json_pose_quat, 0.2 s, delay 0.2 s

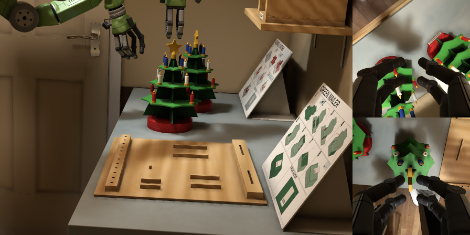R 629 30 329, 1 0 -100, -27 -96 0, 18, tips 19 -18 145, 18 16 144, -18 17 145, -18 -17 145. L 542 200 236, 42 0 -91, 76 55 35, 21, tips 18 19 146, 18 -18 146, -18 -18 146, -18 19 146. Base. Camera -78 -1837 578, 35 90 -26, 93 -35 6
{"right": {"position": [0.629, 0.030, 0.329], "rotation": [0.000, 0.991, -0.135, 0.003], "gripper": 0.018, "thumb": [0.019, -0.018, 0.145], "index": [0.018, 0.016, 0.144], "middle": [-0.018, 0.017, 0.145], "ring": [-0.018, -0.017, 0.145]}, "left": {"position": [0.542, 0.200, 0.236], "rotation": [0.189, 0.462, 0.861, 0.101], "gripper": 0.021, "thumb": [0.018, 0.019, 0.146], "index": [0.018, -0.018, 0.146], "middle": [-0.018, -0.018, 0.146], "ring": [-0.018, 0.019, 0.146]}, "base": [0.000, 0.000, 0.000]}

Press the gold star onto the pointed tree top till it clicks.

{"right": {"position": [0.599, 0.017, 0.349], "rotation": [0.001, 0.991, -0.135, 0.002], "gripper": 0.037, "thumb": [0.019, -0.026, 0.147], "index": [0.018, 0.026, 0.147], "middle": [-0.018, 0.027, 0.147], "ring": [-0.018, -0.026, 0.147]}, "left": {"gripper": 0.032, "thumb": [0.018, 0.025, 0.146], "index": [0.018, -0.024, 0.146], "middle": [-0.018, -0.025, 0.146], "ring": [-0.018, 0.023, 0.146]}}
